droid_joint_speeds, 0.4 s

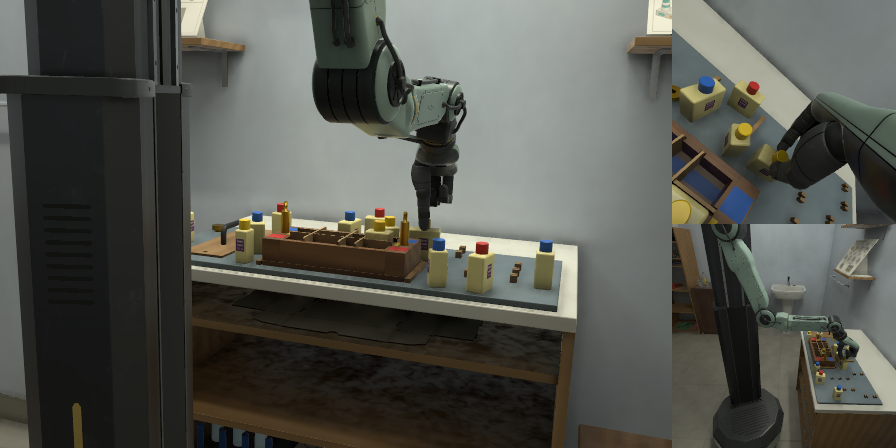R joints -65 16 78 9 -58 -16, 297 566 95, 0 0 -100, 21 98 0, 8, tips 20 35 149, 22 71 151, 8 53 89, -14 48 79. Torso joints 808. Base. Camera 113 -706 327, 1 98 -19, 100 0 3

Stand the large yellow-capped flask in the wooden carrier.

[0.00, -0.01, 0.14, -0.01, -0.14, 0.03, 1.00, 0.002, 0.027, -0.010, 0.005, -0.025, -0.008, 0.001, 0.002, -0.016, 0.000, 0.001, -0.014, 0.000, 0.000, 0.000, 0.000]
